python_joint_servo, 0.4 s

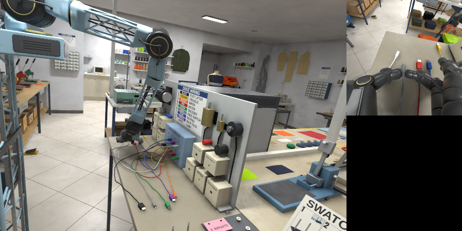R joints 16 93 19 103 -81 -31 56, 519 256 56, 7 77 -63, 99 3 14, 4, tips 0 -17 159, 30 94 177, 0 11 161, -30 93 176. Torso joints 948. Base. Camera 230 -982 565, 43 87 -24, 90 -41 11
arm.servo_j([0.279, 1.623, 0.328, 1.799, -1.418, -0.549, 0.972])
arm.gripper.move(0.004)
arm.move_thumb(0.000, -0.017, 0.159)
arm.move_index(0.030, 0.094, 0.177)
arm.move_middle(0.000, 0.011, 0.161)
arm.move_ring(-0.030, 0.093, 0.176)
torso.move(0.948)
base.move(0.000, 0.000, 0.000)

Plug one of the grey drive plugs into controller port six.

arm.servo_j([0.317, 1.610, 0.353, 1.866, -1.198, -0.578, 0.800])
arm.gripper.move(0.000)
arm.move_thumb(0.000, -0.006, 0.153)
arm.move_middle(0.000, -0.005, 0.152)
arm.move_ring(-0.030, 0.094, 0.176)
torso.move(0.947)
